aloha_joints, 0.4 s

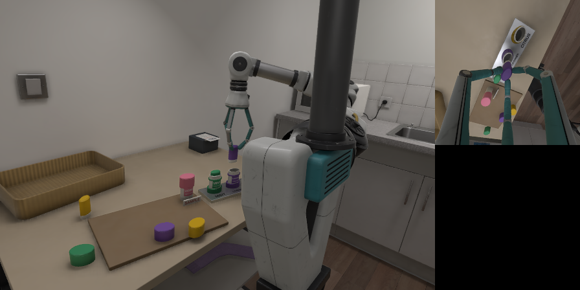R joints 129 72 -107 108 -74 102 51, 432 -329 179, -3 1 -100, -96 26 3, 24, tips 0 -18 199, 16 9 199, -16 10 199. Torso joints 285. Camera -140 418 497, 62 -71 -32, -74 -67 6
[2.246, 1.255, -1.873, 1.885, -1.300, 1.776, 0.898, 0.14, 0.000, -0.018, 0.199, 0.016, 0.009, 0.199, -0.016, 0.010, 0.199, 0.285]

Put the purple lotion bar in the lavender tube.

[2.248, 1.287, -1.899, 1.893, -1.332, 1.764, 0.847, 0.05, 0.000, -0.007, 0.196, 0.005, 0.000, 0.195, -0.005, -0.001, 0.195, 0.285]
